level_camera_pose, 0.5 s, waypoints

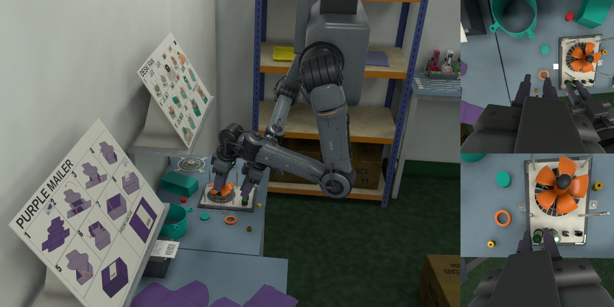R 51 1060 1502, -37 93 0, -1 0 100, 26. L -40 949 1384, -20 98 8, 39 0 92, 28. Base. Camera 1134, 0 51 86, 100 0 0
R513765626463593500499500600026 L490737596480598508539500592028 B500500500

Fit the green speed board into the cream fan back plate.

R514753634468595500506502600026
